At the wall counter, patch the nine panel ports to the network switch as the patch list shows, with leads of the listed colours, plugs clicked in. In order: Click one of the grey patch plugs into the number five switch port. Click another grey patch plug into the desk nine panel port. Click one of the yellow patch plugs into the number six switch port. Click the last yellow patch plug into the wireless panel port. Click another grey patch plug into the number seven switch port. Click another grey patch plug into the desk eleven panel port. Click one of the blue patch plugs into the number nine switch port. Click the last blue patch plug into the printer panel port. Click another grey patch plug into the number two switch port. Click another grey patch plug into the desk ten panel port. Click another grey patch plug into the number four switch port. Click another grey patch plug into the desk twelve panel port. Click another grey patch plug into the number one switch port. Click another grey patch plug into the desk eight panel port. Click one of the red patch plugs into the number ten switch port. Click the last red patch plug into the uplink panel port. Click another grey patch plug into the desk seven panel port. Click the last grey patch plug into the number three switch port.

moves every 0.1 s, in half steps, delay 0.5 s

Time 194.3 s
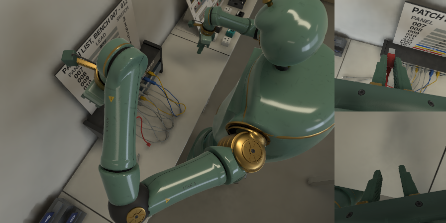C566 R544712436483598501505500600033e619688442 L453618316444581520541505591014e483616247

hold
hold
hold
hold
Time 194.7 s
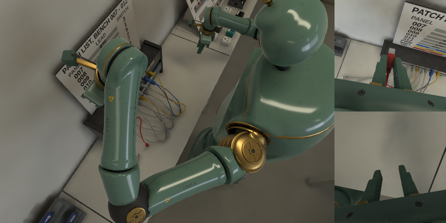C566 R544712436483598501505500600033e619688442 L453618316444581520541505591014e483616247

hold
hold
hold
hold
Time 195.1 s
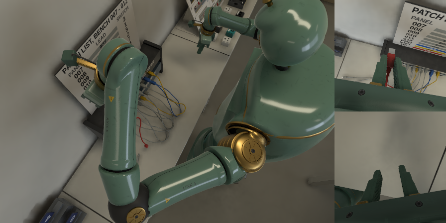C566 R544712436483598501505500600033e619688442 L453618316444581520541505591014e483616247

hold
hold
hold
hold
